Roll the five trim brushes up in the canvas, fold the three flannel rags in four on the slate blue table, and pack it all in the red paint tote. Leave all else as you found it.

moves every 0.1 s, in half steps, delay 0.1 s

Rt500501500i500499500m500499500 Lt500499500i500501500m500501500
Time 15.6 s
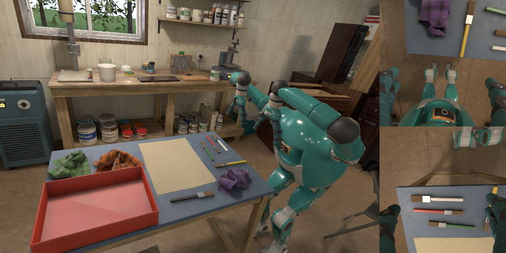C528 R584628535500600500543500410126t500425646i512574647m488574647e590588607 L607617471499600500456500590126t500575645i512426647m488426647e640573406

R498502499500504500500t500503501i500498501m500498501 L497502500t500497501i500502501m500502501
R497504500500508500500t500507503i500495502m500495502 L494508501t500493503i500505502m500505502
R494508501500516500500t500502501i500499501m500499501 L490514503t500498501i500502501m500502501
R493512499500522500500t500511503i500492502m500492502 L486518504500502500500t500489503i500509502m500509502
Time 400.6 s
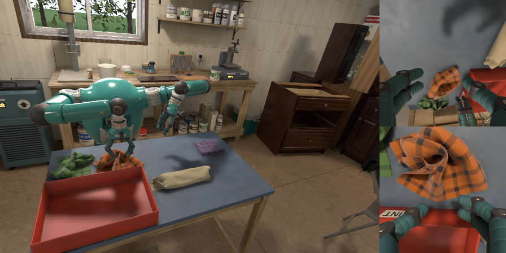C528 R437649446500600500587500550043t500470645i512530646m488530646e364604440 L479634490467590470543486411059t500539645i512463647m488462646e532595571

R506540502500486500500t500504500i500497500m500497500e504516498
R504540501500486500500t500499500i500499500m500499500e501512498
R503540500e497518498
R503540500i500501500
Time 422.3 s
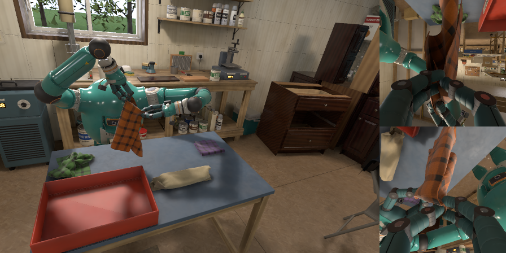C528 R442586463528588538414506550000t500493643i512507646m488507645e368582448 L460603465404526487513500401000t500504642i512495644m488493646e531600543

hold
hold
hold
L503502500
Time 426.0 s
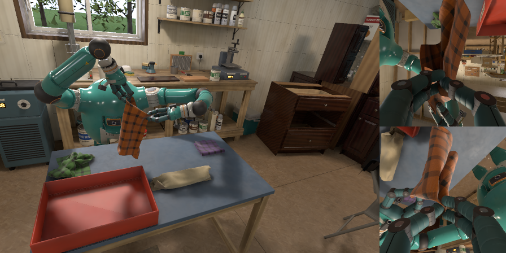C528 R442586463528588538414506550000t500493644i512507646m488506645e368582448 L466606465404526487513500401000t500504642i512495644m488493646e532602545

Rt500519489i500484492m500485492
Rt500519489
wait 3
L497504500
L493508499
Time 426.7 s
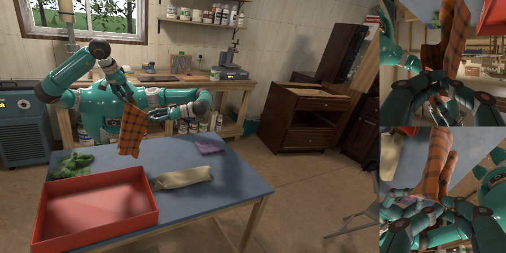C528 R442586463528588538414506550000t500493644i512506646m488506645e368582448 L466606465404526487513500401000t500504642i512495644m488493646e532602545

L487510497
L484512498
L481514498
L481514498
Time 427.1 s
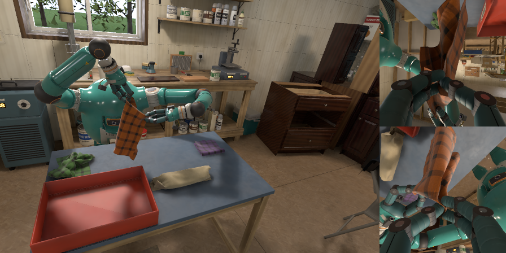C528 R442586463528588538414506550000t500493644i512506646m488506645e368582448 L463608465404526487513500401000t500504642i512495644m488493646e532602545

Rm500485493 L482514496
L481514498e498496496
L486512499
L490506500
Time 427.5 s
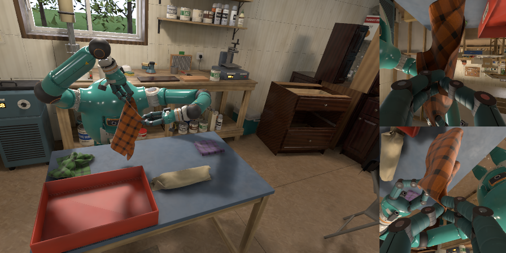C528 R442586463528588538414506550000t500493644i512506646m488506645e368582448 L459612464404526487513500401000t500504642i512495644m488493646e531603544

L496504499
hold
hold
hold
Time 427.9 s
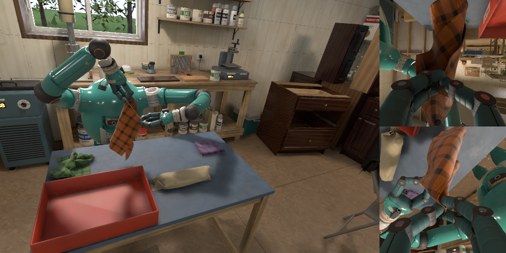C528 R442586463528588538414506550000t500493644i512506646m488506645e368582448 L458613464404526487513500401000t500504642i512495644m488493646e531603543

hold
Lt500485491
Lt500488494i500509496m500513494
Lt500497499i500502500m500505498
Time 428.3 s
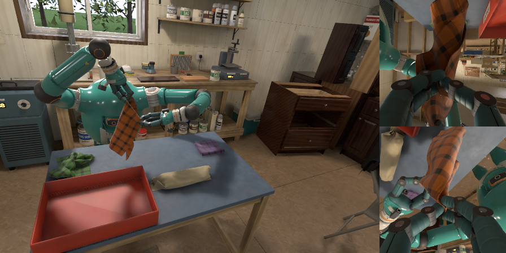C528 R442586463528588538414506550000t500493644i512506646m488506645e368582448 L458613464404526487513500401000t500504642i512495644m488493646e531603543

Lt500508502i500493502m500496500
Lt500511503i500491502m500493501
Lt500511503i500491502m500493501
Lt500505502i500496501m500496501
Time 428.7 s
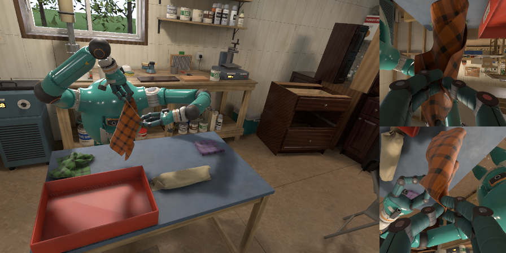C528 R442586463528588538414506550000t500493644i512506646m488506645e368582448 L458613464404526487513500401003t500510644i512490646m488490646e531603543

Lt500504500i500496500m500496500
hold
Lt500502500
Lt500502500i500498500m500498500
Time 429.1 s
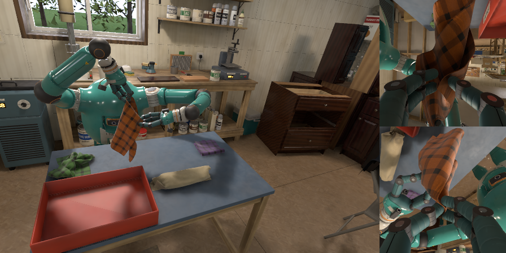C528 R442586463528588538414506550000t500493644i512506646m488506645e368582448 L458613464404526487513500401016t500517645i512484646m488484646e531603543

Lt500503500i500497500m500497500
Lm500497500
hold
Lt500502500i500498500m500498500
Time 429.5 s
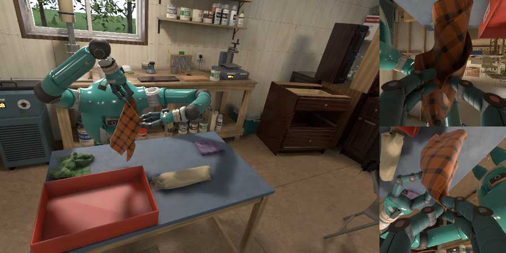C528 R442586463528588538414506550000t500493644i512506646m488506645e368582448 L458613464404526487513500401021t500520645i512482646m488482646e531603543

Lt500503500i500496500m500497500
Li500497500
hold
Lt500502500i500498500m500498500
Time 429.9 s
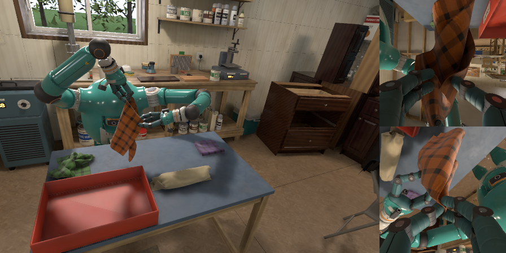C528 R442586463528588538414506550000t500493644i512506646m488506645e368582448 L458613464404526487513500401027t500522645i512478646m488479647e531603543

Lt500504500i500497500m500497500
Lt500503500m500497500
hold
Lt500502500i500498500m500498500
